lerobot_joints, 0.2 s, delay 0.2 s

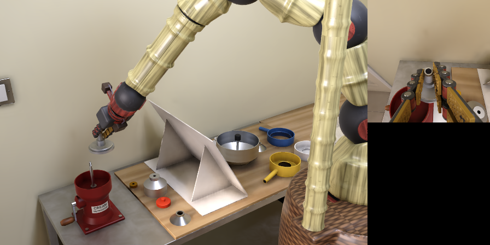R joints -48 22 33 86 -99 26 -56, 629 485 1071, 73 17 -66, 23 -97 0, 18. Torso joints 318. Camera -569 737 1656, 82 -37 -43, -43 -90 -3
{"j1.pos": -47.9, "j2.pos": 21.7, "j3.pos": 33.3, "j4.pos": 85.8, "j5.pos": -98.9, "j6.pos": 25.8, "j7.pos": -55.7, "grip.pos": 13, "t1.pos": 318.1}

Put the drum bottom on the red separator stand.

{"j1.pos": -49.7, "j2.pos": 22.0, "j3.pos": 32.9, "j4.pos": 85.8, "j5.pos": -97.4, "j6.pos": 27.0, "j7.pos": -55.8, "grip.pos": 0, "t1.pos": 318.1}
